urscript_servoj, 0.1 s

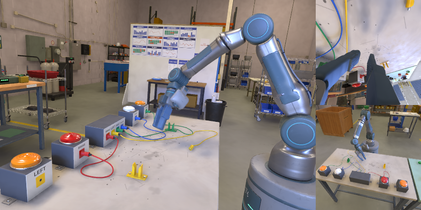R joints 25 23 108 42 54 -80, 557 -98 93, 27 47 -84, -51 81 29, 23. Torso joints 95. Base. Camera 546 781 384, 3 -98 -22, -100 -5 7
servoj([0.4387, 0.4030, 1.8837, 0.7396, 0.9447, -1.4004])
rq_move(190)
set_torso([0.095])
set_base([0.000, 0.000, 0.0000])

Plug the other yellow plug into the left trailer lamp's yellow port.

servoj([0.4764, 0.3739, 1.9316, 0.6763, 1.0340, -1.5430])
